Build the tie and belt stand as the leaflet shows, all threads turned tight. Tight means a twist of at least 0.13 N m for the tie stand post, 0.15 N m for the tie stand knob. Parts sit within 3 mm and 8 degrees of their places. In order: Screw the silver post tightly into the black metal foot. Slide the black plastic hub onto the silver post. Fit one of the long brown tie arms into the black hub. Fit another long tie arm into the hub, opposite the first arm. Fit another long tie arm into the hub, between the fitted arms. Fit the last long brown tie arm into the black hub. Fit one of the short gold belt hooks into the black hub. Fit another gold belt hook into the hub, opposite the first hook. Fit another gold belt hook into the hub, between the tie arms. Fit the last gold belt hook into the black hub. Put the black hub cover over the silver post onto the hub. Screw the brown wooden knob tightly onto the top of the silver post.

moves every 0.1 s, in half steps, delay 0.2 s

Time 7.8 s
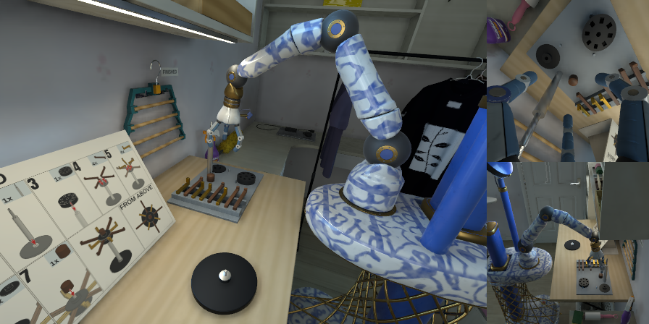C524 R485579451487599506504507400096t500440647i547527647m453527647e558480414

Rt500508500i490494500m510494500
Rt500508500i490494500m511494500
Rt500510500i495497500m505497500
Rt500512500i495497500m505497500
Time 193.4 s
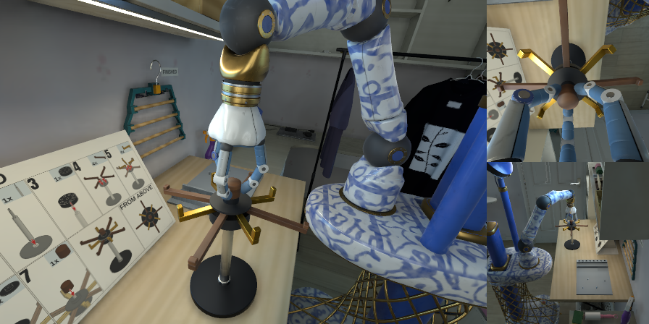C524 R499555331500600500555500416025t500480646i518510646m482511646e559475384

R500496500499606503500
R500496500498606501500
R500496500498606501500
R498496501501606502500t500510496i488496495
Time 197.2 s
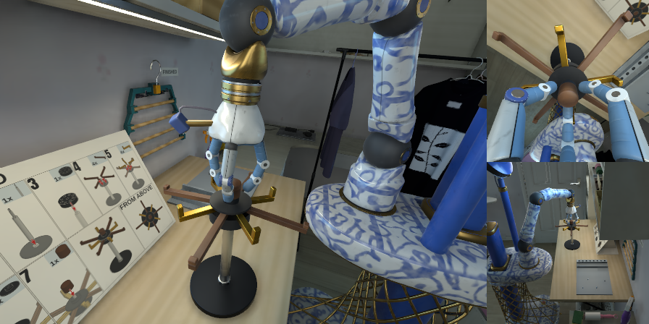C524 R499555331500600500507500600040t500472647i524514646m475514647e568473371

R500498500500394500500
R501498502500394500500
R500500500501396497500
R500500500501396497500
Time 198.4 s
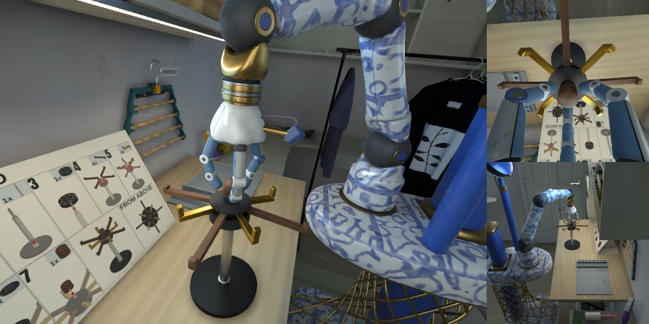C524 R499555331500600500430500429041t500472647i524514646m475514647e563474378

R500500500501394497500
R500500500501394497500
R500500500502394499500
R501500502500394500500
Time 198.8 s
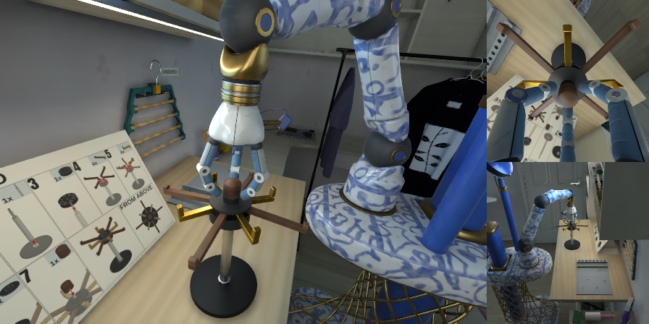C524 R498555331500600500503500400041t500472647i524514646m475514647e561474381

R500500500499396498500
R500500500501396497500t500505500i496498500m505497500
R500500500502396499500
R500500500500396500500t500505500i496498500m505497500
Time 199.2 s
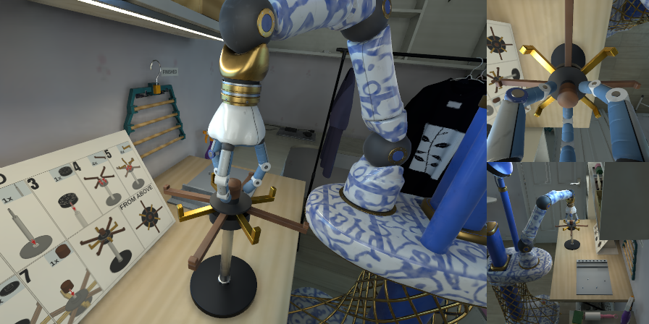C524 R498555331500600500575500434040t500472647i524514646m476514647e559475384

R500500500500396500500t500505500i496498500m505497500
R501500502502420499500t500504500i496498500
R501500502502464499500t500501500i500499500m503499499e490506512
R500500500500516500500t500504498i496496498m508497496
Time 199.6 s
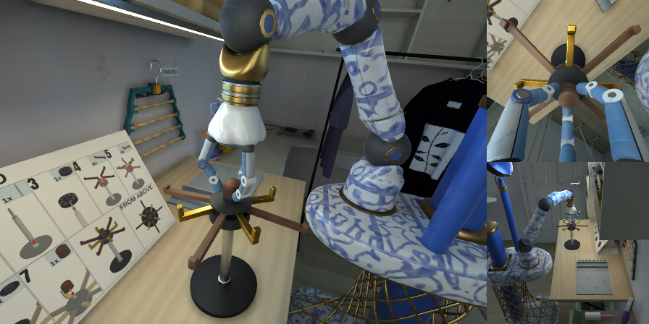C524 R498555331500600500600500507029t500479647i520512647m480511648e556477387

R500500500498566501500t500508496i492494495m512494494
R500498500498596501500i491495495m512493494
R501498502498606501500m510492495
R501496502499606503500t500508496i489495495m511491494
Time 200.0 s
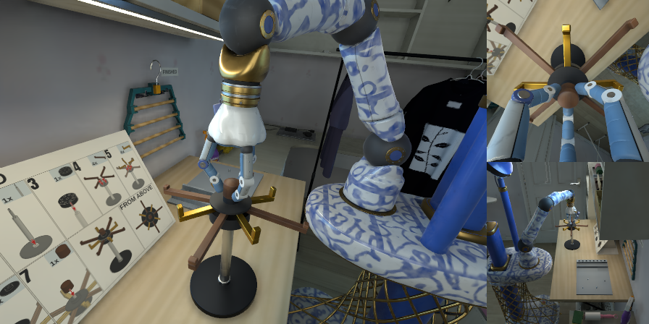C524 R498555331500600500598500482026t500480646i519510646m482511647e555477388

R501496502501606502500t500509496i488495495m512490493
R500496500500604500500i488494495m513490493
R500496500498606501500
R501496502499606503500
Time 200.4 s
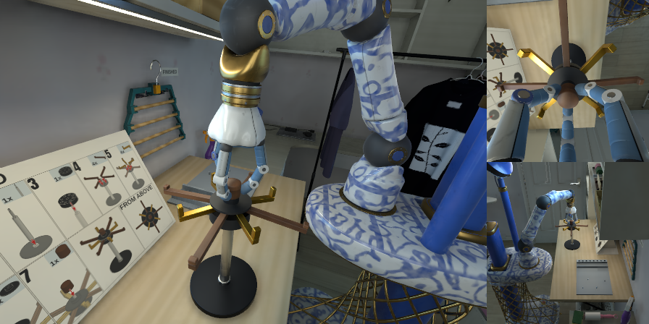C524 R498555331500600500554500416026t500480646i518511646m482510647e559475384

R501496502501604502500
R500496500500604500500
R500496500498604501500
R503494501499606503500
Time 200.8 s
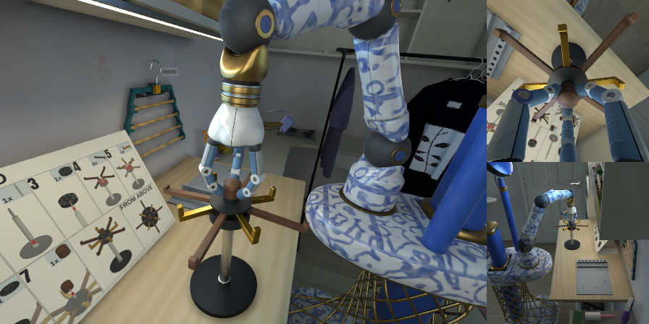C524 R498555331500600500477500403026t500480646i518510646m482510647e561474381

R503494501499606503500
R502496499498604501500
R500496500500606500500
R500494500500606500500t500510496i487495494
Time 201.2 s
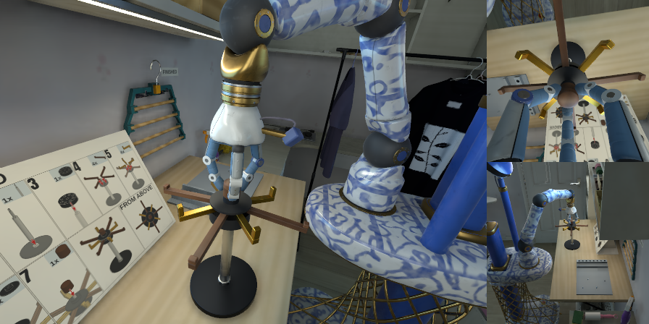C524 R498555331500600500413500450026t500480646i519510646m482510647e563474378

R502494499499604503500
R502496499499604503500
R500496500500606500500
R500494500500606500500
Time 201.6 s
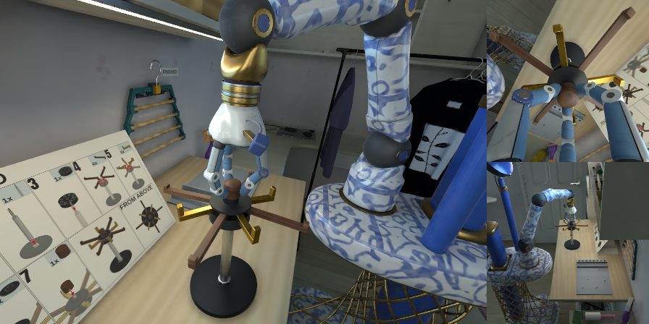C524 R498555331500600500404500528026t500480646i518511646m481510647e565473375

R500494500499604503500
R500494500499604503500
R500494500500606500500
R500496500500606500500
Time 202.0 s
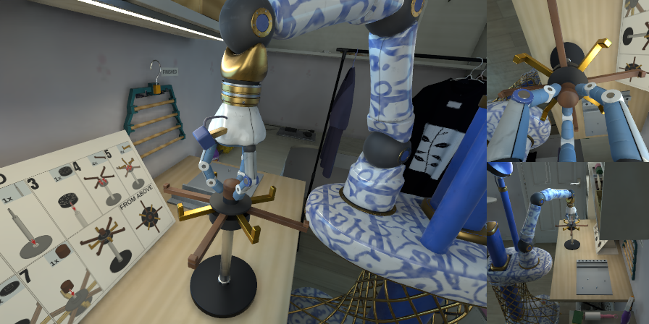C524 R498555331500600500455500589026t500480646i518511646m481510647e566473373

R500494500501606502500
R500494500501582502500
R500494500498538501500
hold
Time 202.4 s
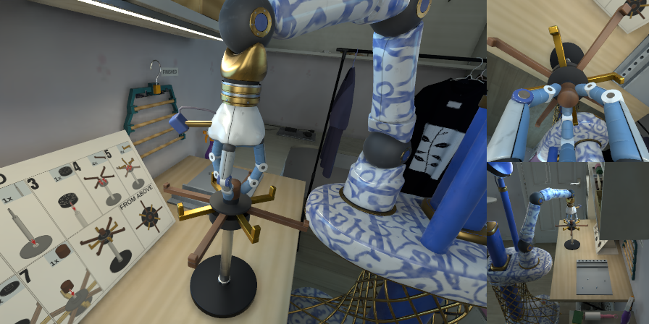C524 R498555331500600500531500595025t500480646i517511646m481510647e568473370

Ri489493495m513490493
hold
Rt500509496i490494495m512491494
Rt500504499i495497498m506497498
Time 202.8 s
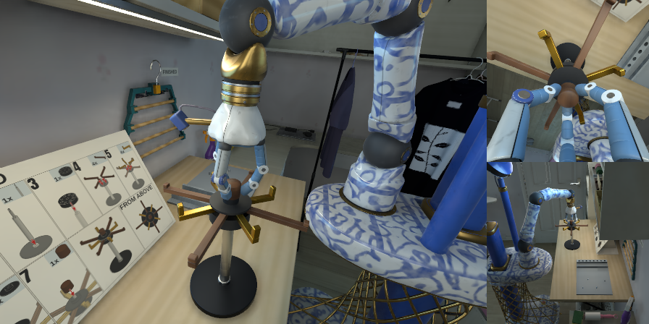C524 R498555331500600500540500592025t500480646i518511646m481509647e568473370

R501496502t500499500i500500499m500502500
Rt500499500i501500500m500503500
Rt500498500i501501500m499503500
Rt500498500i502501500m499503500
Rt500496500i503502500m497503500
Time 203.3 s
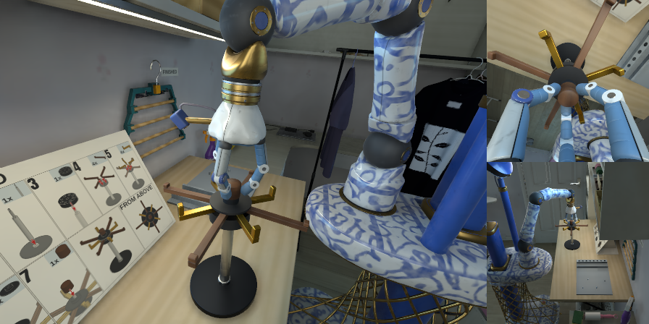C524 R498555331500600499540501592029t500478647i519512646m479509647e568473370

Rt500495500i504502500m496503500
Ri503501500
Ri502500500
Rm500501499
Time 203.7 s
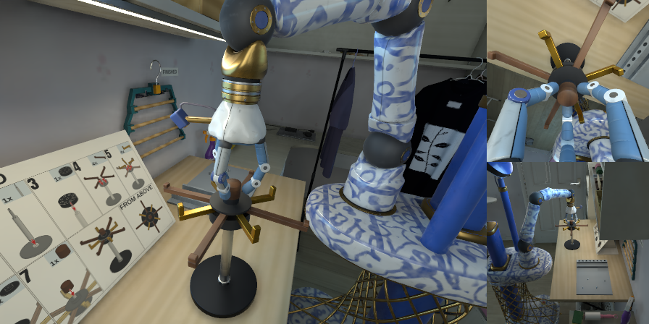C524 R498555331500600499540500592036t500474647i522514646m477512647e568473370

Ri501500500
hold
R500500500502468499500
R500500500502424499500
R500500500500400500500
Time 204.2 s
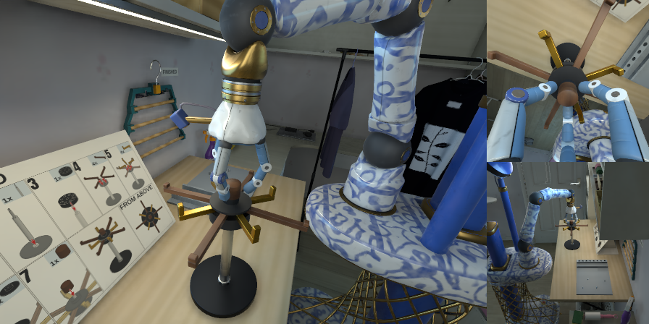C524 R499555331500600500537500593040t500472647i524514646m476514646e568473370

R500498500500394500500
R500498500500394500500
R500500500499394498500
R501500502502396499500
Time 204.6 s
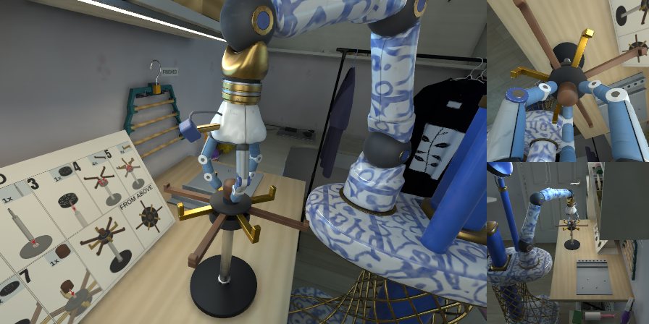C524 R498555331500600500463500593040t500472647i524514646m476514646e567473372

R500500500502396499500
R500500500501394497500
R500500500499394498500
R500500500500394500500
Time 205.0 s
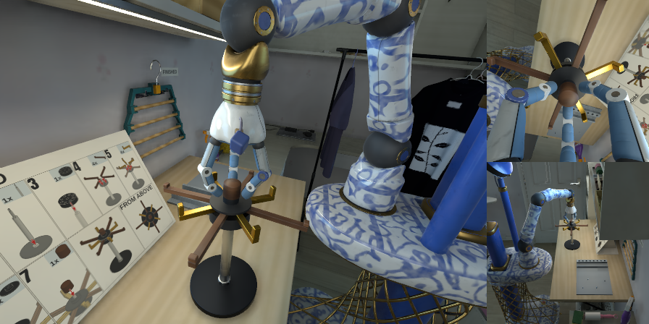C524 R499555331500600500407500538040t500472647i524514646m476514646e566473374

R501500502500396500500
R500500500501396497500
R498500501502396499500
R500500500502396499500
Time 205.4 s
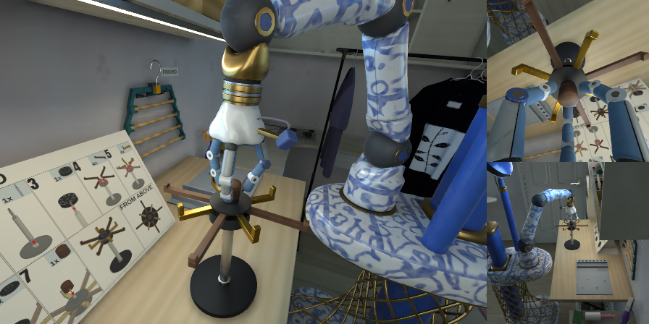C524 R499555331500600500409500458040t500472647i524514646m476514646e564473377

R502500499501394497500
R500500500501394497500
R498500501500394500500
R500498500500394500500
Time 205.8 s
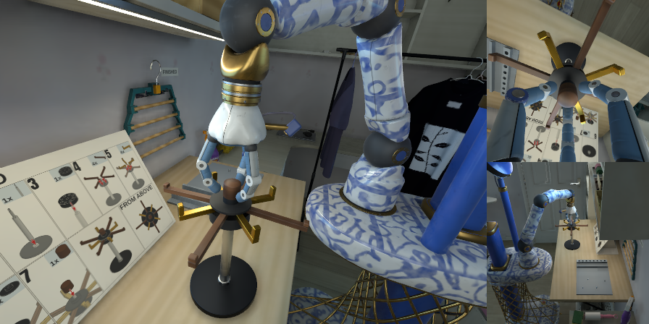C524 R499555331500600500468500405040t500472647i524514646m476514646e562474379

R501500502501396497500
R500500500501396497500
R500500500500394500500t500502500i500499500
R502500499500394500500t500506500i496497500m504498500
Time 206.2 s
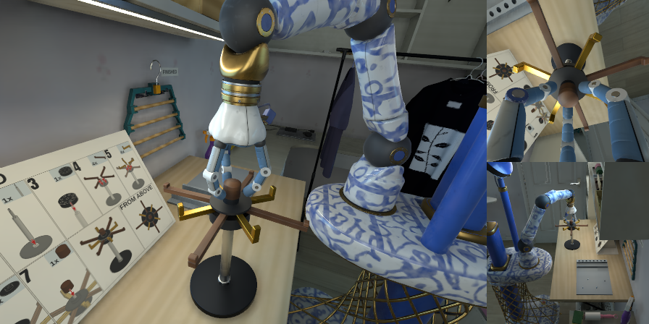C524 R498555331500600500546500411040t500472647i524514646m476514646e560475382

R500500500502396499500
R498500501502396499500t500506500i496498500
R500500500501396497500t500504500i496498500m504498500
R503500501501426497500i496498500m504498500
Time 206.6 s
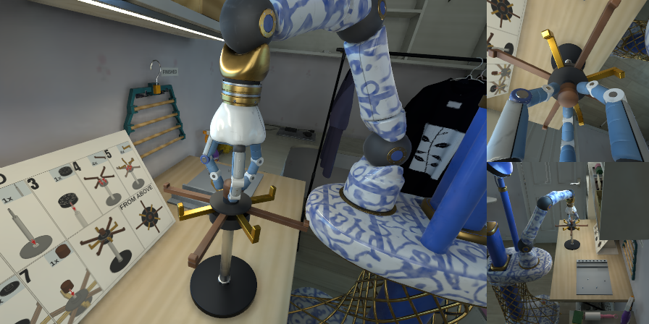C524 R498555331500600500596500473032t500477647i521512647m479512646e557476386

R500500500500470500500t500501499m504498500
R502502499t500508497i494496497m507497497
R502504499t500515493i485491492m515492492
R500504500500532500500t500519491i480488488m519489489
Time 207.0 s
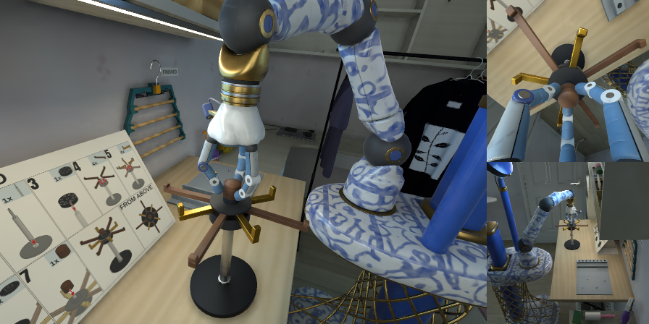C524 R498555331500600500599500516028t500478647i519511647m481511647e555477388

R501502502498576501500
R501502502498600501500t500519491i479488487m520489488
R503502501500604500500i478487486m521489487
R502500499501606502500t500519490
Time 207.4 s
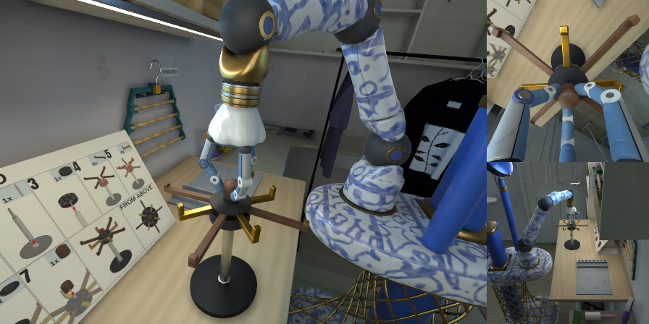C524 R498555331500600500598500479024t500480646i518510646m482510646e556477387

R502500499499606503500
R502500499498604501500m521489488
R500500500498606501500
R500500500500606500500
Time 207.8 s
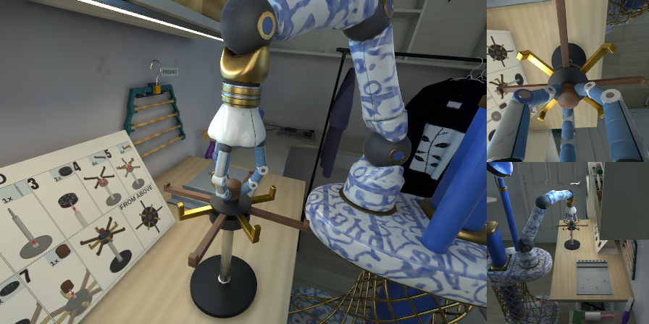C524 R498555331500600500552500415024t500481646i518510646m482510645e559475383

R502500499500604500500
R500500500499604503500
R500498500499604503500
R499498498499606503500
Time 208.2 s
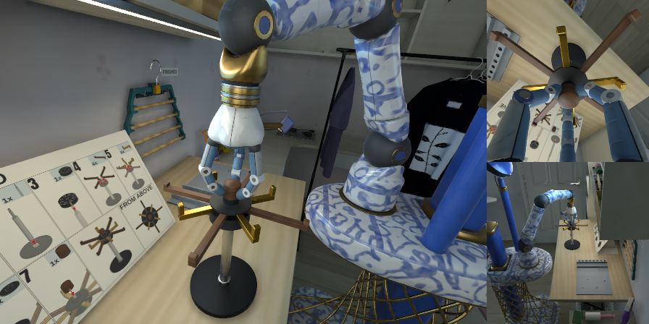C524 R499555331500600500474500403024t500481646i518510646m482510645e561474380

R499498498498604501500
R500498500498604501500
R500498500501604502500
R500498500501604502500
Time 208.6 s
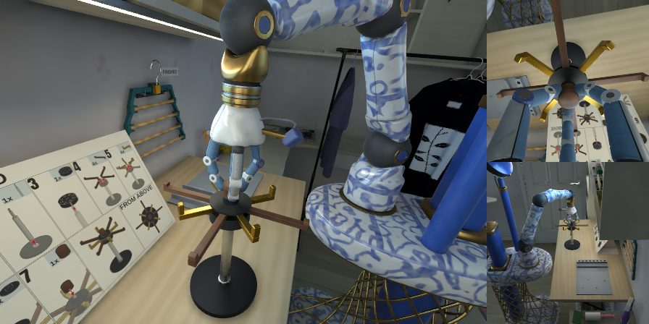C524 R499556331500600500412500452024t500481646i518510646m482510645e564474377

R498498501498604501500
R498498501499604503500
R498498501501604502500
R498498501500604500500
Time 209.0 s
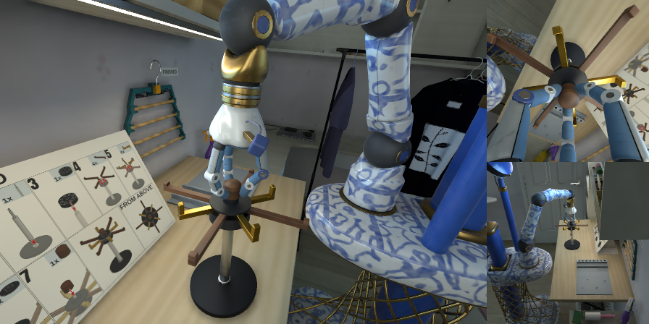C524 R499556331500600499405501530024t500481646i518510646m482510645e565473375

R498498501500604500500
R499498503501572502500
R499498503501532502500
hold
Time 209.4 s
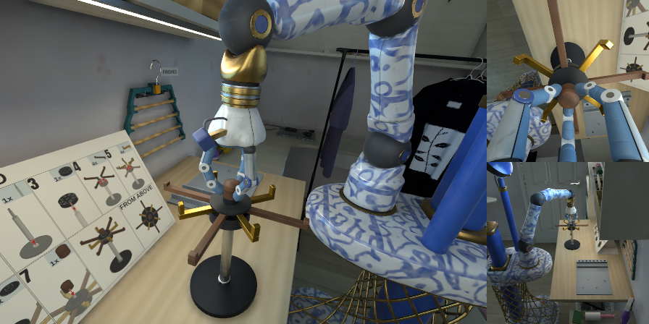C524 R499556331501600500452500588024t500481646i518510646m483511645e566473372

hold
R499496503500532500500
R499496503500564500500
R501498502500576500500t500519491i476490487m519485488
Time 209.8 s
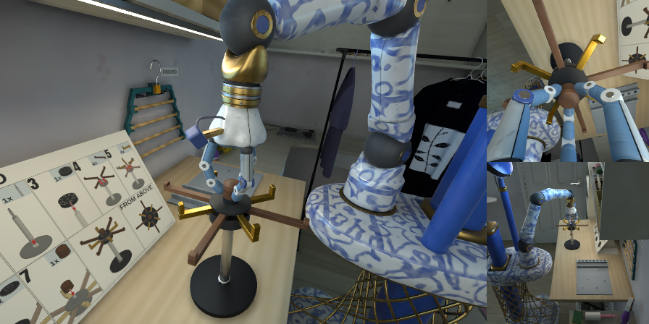C524 R499556331500600500462500592024t500481646i519509646m483512645e567473372

R501496502501572502500t500516493i478495490m515484490
R501496502501544502500t500517492i476496488m516481488
Rt501518491i474496487m516479487
R501496502500502500500i474497487
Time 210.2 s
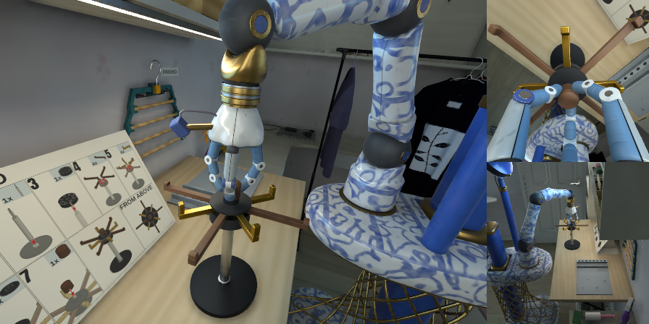C524 R498556331500600500513500599024t500481646i519505645m485515645e568473370

Rt501517492i475498488m515479488
R501496502500506500500
R503496501500528500500t501516492i475500488m514478488
R503498501500548500500
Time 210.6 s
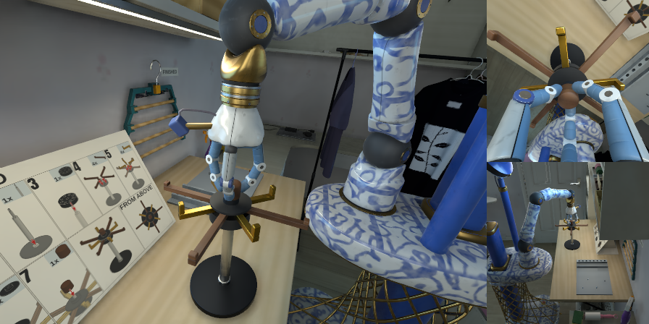C524 R498556331500600500516500599023t500481646i519505645m484514646e568473370

R503498501500536500500t501516492i475501488m513477488
R503496501
Rt501516493i474502489m513477488
Rt501516492i474502488m513476487
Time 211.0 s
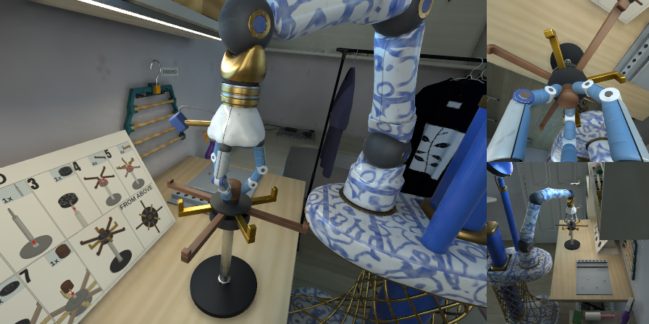C524 R498556331500600500539500592023t500481646i518505645m484514646e568473369

R503498501500504500500
R503498501500516500500t501516492i474503488
R504496500500528500500
R504498500500522500500
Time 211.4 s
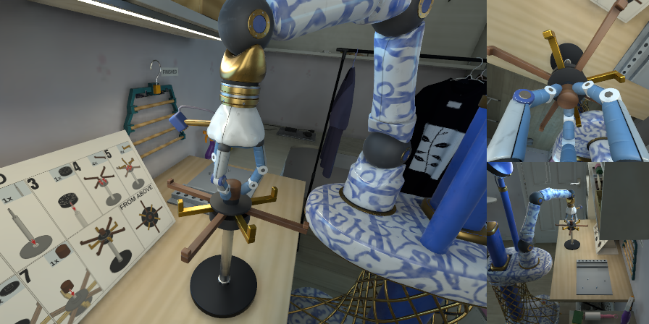C524 R498556331500600500541500591023t500481646i518507645m482512646e568473369

hold
Rt501517492i474503488m515476487
hold
R504498499500504500500
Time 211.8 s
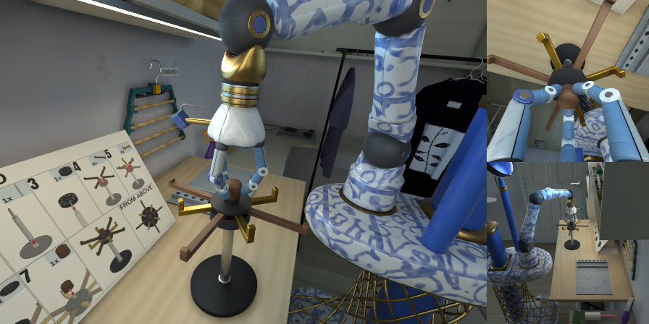C524 R498556331500600500551500586023t500481646i518507645m482512646e568473369

R504498499500514500500
R504498499500522500500t501516492m515476486
R504498499500516500500
hold
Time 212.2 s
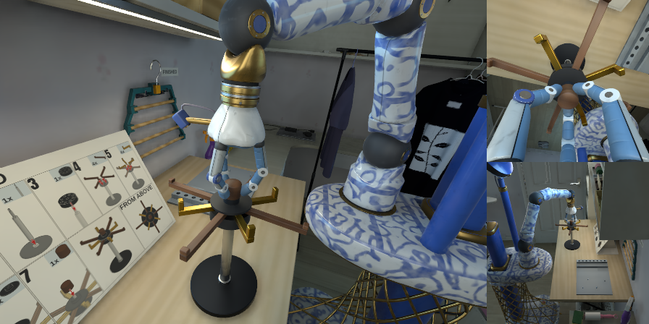C524 R498556331500600500556500583023t500481646i517507645m482512646e568473369

hold
Rt501512494i481499491m514484490
Rt500504499i493500498m504494498
Rt500499500i500501500m499500500
Rt500499500i500501500m499500500
R502498499t500498500i500502500m498500500
Ri500502500m498501500
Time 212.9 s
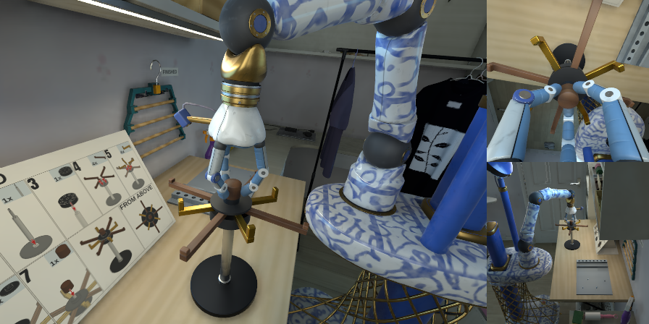C524 R498555331500600500560500580027t500480647i520507646m481513646e569473369

Rt500494500i503504500m495502500
Rt500489500i509509500m491505500
Ri510510500m493503500
Ri506506500m496502500
Ri501501500
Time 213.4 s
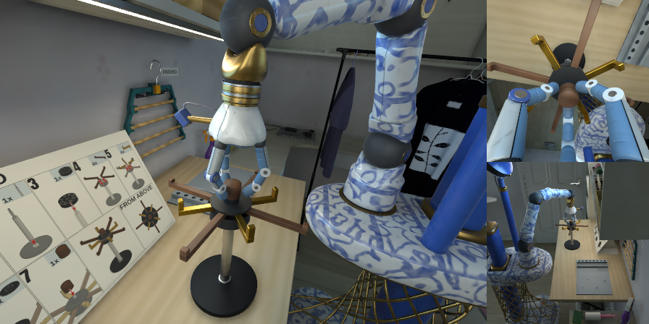C524 R498555331500600500560500580038t500473647i524511646m476515646e569473369

Rt500499500
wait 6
R500496500
R500480500
R503460501
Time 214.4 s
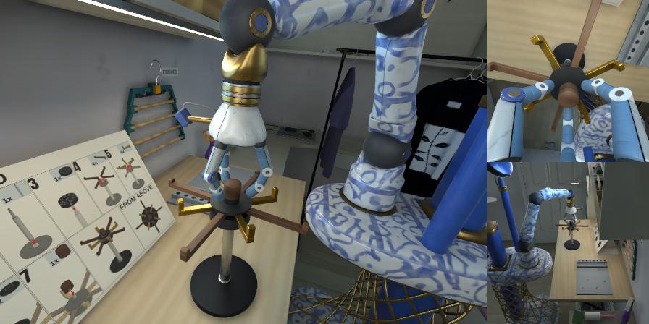C524 R498555331500600500560500580050t500467647i528516646m472517646e569473369

R508446504499494503500
R516442509498486505500t500497500i503502500m497501500
R541452523493466515500t500492500i507505500m492504500
R563468538491444527500t500491500i508505500m492505500
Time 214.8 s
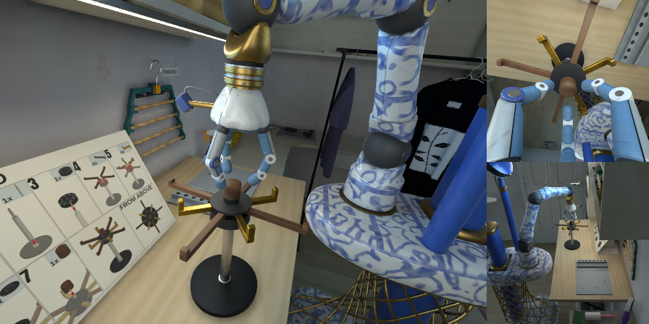C524 R499548331499600499559501581050t500467647i528516646m472517646e571472370

R576476544493436533500m494504500
R573480541496438534500t500497500
R558484534500448528500
R541490525501464519500
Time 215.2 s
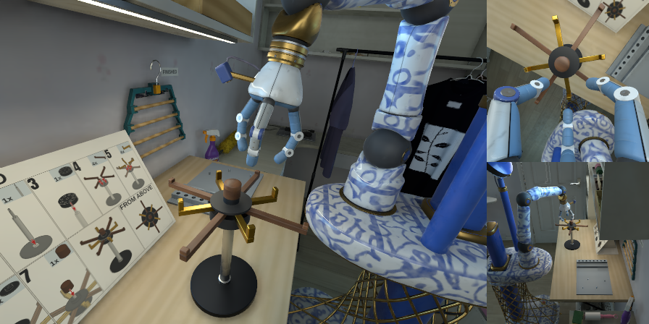C524 R511539338482598490524514596067t500458647i536521646m464521646e592464385

R521496511501482508500
R505498502501494502500
hold
R500500500
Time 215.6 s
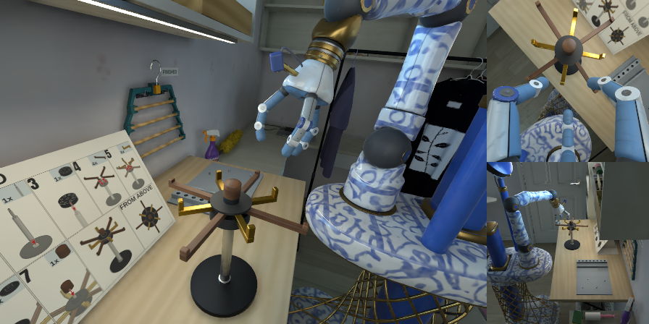C524 R520537344470594483493516598069t500458647i537521646m463521646e608464396

hold
hold
hold
hold
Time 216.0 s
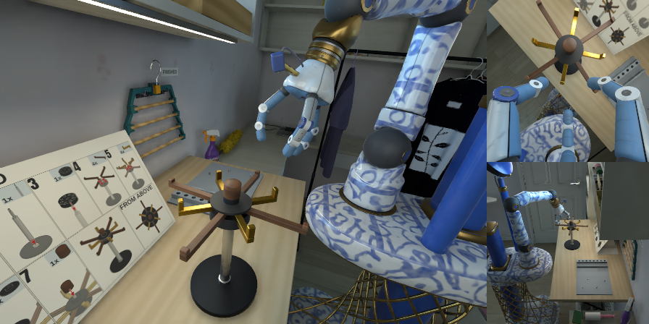C524 R520537344470594483492516598069t500458647i537521646m463521646e608464396

hold
hold
hold
hold
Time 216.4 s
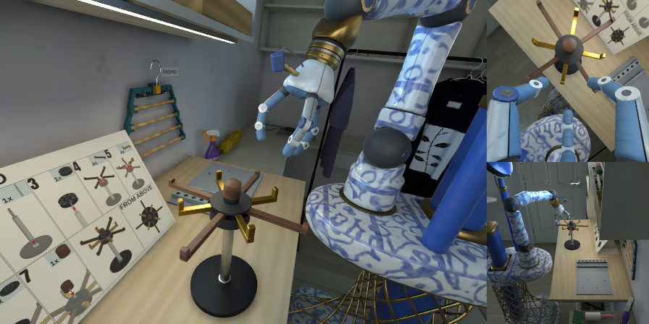C524 R520537343470594483492516598069t500458647i537521646m463521646e608464396

hold
hold
hold
hold
